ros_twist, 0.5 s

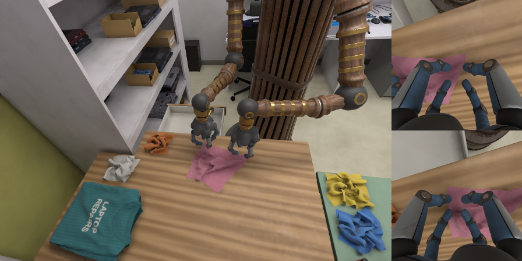R 587 8 844, -1 0 -100, 39 92 0, 39, tips 0 -30 177, 29 0 177, 0 28 177, -28 0 177. L 505 199 864, 0 0 -100, -92 39 0, 49, tips 0 34 179, 33 0 179, 0 -34 179, -33 0 179. Base. Camera 1010 542 1699, -38 -55 -74, -74 66 -11

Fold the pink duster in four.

right_twist: {linear: {x: 0.000, y: -0.002, z: -0.070}, angular: {x: 0.01, y: 0.00, z: -0.05}}
right_gripper: {position: 0.045}
right_thumb: {thumb_x: 0.000, thumb_y: -0.012, thumb_z: 0.006}
right_index: {index_x: 0.020, index_y: 0.000, index_z: 0.008}
right_middle: {middle_x: 0.000, middle_y: 0.020, middle_z: 0.008}
right_ring: {ring_x: -0.021, ring_y: 0.000, ring_z: 0.008}
left_twist: {linear: {x: 0.006, y: -0.008, z: -0.104}, angular: {x: 0.00, y: 0.01, z: -0.09}}
left_gripper: {position: 0.046}
left_thumb: {thumb_x: 0.000, thumb_y: -0.002, thumb_z: 0.003}
left_index: {index_x: 0.002, index_y: 0.000, index_z: 0.004}
left_middle: {middle_x: 0.000, middle_y: 0.001, middle_z: 0.001}
left_ring: {ring_x: -0.002, ring_y: 0.000, ring_z: 0.004}
cmd_vel: {linear: {x: 0.000, y: 0.000}, angular: {z: 0.000}}
